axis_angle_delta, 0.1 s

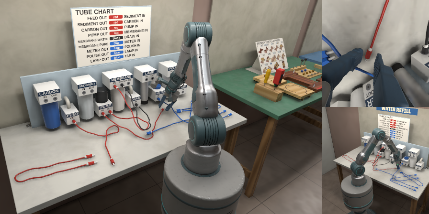R 602 -48 42, 36 22 -91, 50 77 39, 32. Base. Camera -648 506 796, 80 -35 -49, -37 -93 6

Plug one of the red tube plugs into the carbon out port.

position: -0.3 -0.2 -1.0; rotation: 0.04 0.13 -0.99 0.6; gripper: 1.7
